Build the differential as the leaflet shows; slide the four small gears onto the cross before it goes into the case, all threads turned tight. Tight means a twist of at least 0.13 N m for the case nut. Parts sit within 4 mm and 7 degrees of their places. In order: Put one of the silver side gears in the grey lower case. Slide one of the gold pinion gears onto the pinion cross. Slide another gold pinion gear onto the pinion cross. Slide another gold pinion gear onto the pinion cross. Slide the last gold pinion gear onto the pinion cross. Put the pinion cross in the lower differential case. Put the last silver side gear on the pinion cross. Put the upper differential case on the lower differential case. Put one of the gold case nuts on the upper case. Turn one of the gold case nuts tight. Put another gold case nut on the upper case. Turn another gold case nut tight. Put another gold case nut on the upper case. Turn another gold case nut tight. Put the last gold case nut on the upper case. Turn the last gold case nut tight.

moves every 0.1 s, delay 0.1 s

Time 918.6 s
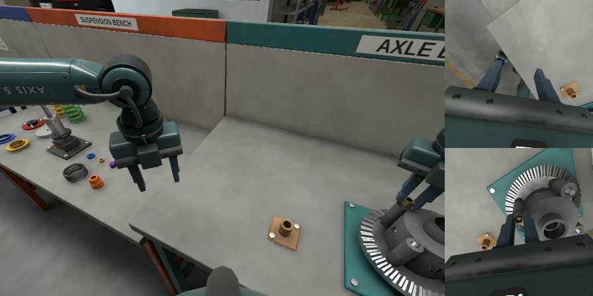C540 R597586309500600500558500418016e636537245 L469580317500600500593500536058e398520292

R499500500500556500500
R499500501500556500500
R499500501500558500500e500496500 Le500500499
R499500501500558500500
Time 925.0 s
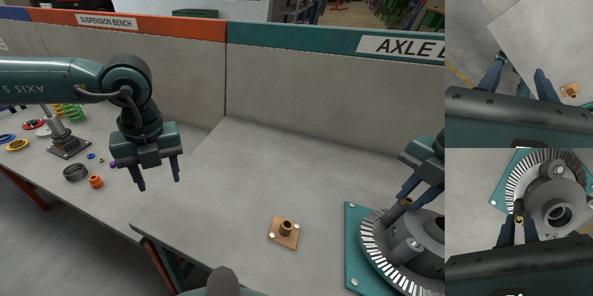C540 R597586309500600500519500402016e636538245 L469580317500600500593500536058e398519292

R498500501500558500500
R498500501500556500500
R498500501500557500500
R498500502501556500500
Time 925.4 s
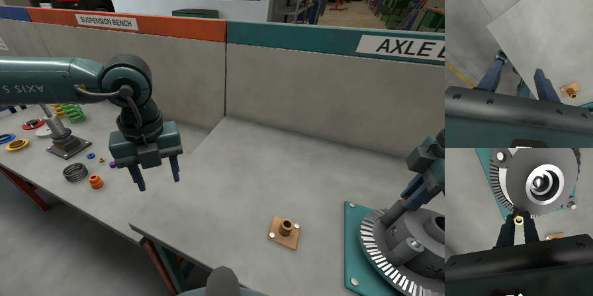C540 R597586309501600500436500423016e636537245 L469580317500600500593500536058e398519292

R499500502501556500500
R499500502501557500500
R499500502501557500500
R499500502501558500500
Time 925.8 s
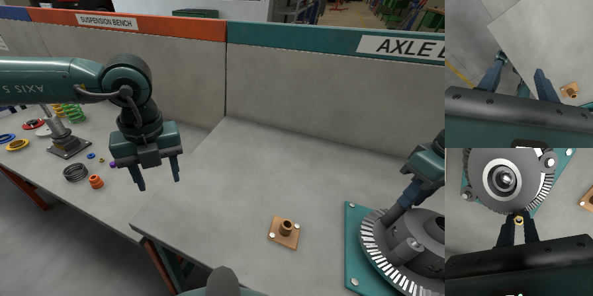C540 R597586309500600499400500499016e636537245 L469580317500600500593500536058e398519292

R500500502501557500500
R500500502501557500500e500496500 Le500501500
R500500502500557500500
R500500502500558500500
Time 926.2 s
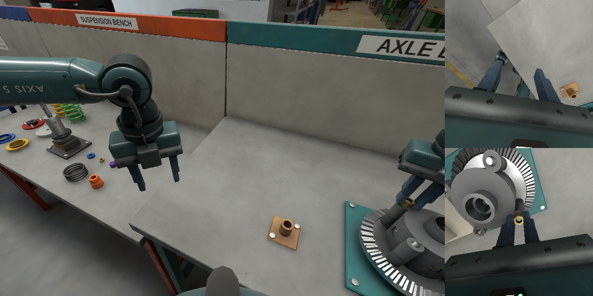C540 R597586309500600499435500576016e636537245 L469580317500600500593500536058e398519292

R501500502501557499500
R501500502500558499500
R501500501500558500500
R501500501500553500500
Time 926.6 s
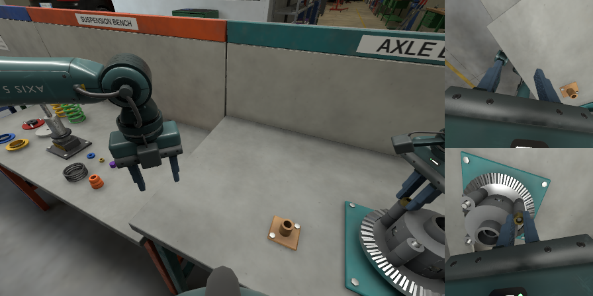C540 R597586309500600500516500599016e636537245 L469580317500600500593500536058e398519292

R501500501500533500500
R501500501500511500500
hold
hold
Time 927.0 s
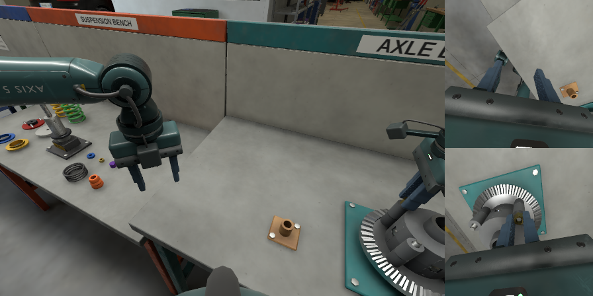C540 R597586309500600500545501589016e636537245 L469580317500600500593500536058e398519292

R501500500500499499510
R501500500500499499508
hold
hold
